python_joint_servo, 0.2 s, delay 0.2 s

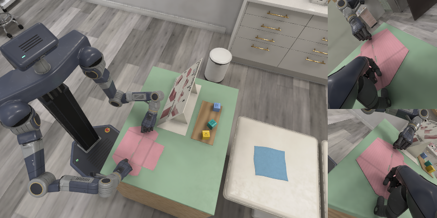R joints 33 54 -75 70 94 -77 -77, 476 -57 -2, -2 12 -99, -23 97 12, 17, tips 17 25 106, 17 70 108, 6 44 74, -10 40 66, -21 39 60. L joints 31 18 -7 93 49 -112 -82, 410 222 -1, 3 -11 -99, -23 97 -12, 19, tips 16 -23 107, 17 -70 108, 6 -43 74, -10 -40 66, -21 -39 60. Torso joints 577. Base. Camera 835 -185 1209, -30 42 -86, 79 61 2
right.servo_j([0.579, 0.948, -1.301, 1.215, 1.639, -1.347, -1.343])
right.gripper.move(0.017)
right.move_thumb(0.017, 0.025, 0.106)
right.move_index(0.017, 0.070, 0.108)
right.move_middle(0.006, 0.044, 0.074)
right.move_ring(-0.010, 0.040, 0.066)
right.move_little(-0.021, 0.039, 0.060)
left.servo_j([0.549, 0.309, -0.128, 1.631, 0.864, -1.953, -1.438])
left.gripper.move(0.019)
left.move_thumb(0.016, -0.023, 0.107)
left.move_index(0.017, -0.070, 0.108)
left.move_middle(0.006, -0.043, 0.074)
left.move_ring(-0.010, -0.040, 0.066)
left.move_little(-0.021, -0.039, 0.060)
torso.move(0.577)
base.move(0.000, 0.000, 0.000)

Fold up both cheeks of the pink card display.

right.servo_j([0.551, 0.956, -1.307, 1.226, 1.619, -1.337, -1.305])
right.gripper.move(0.018)
right.move_thumb(0.017, 0.025, 0.107)
right.move_middle(0.006, 0.044, 0.075)
right.move_ring(-0.011, 0.040, 0.066)
right.move_little(-0.021, 0.039, 0.059)
left.servo_j([0.526, 0.300, -0.142, 1.645, 0.850, -1.932, -1.410])
left.gripper.move(0.020)
left.move_thumb(0.017, -0.022, 0.107)
left.move_middle(0.006, -0.044, 0.075)
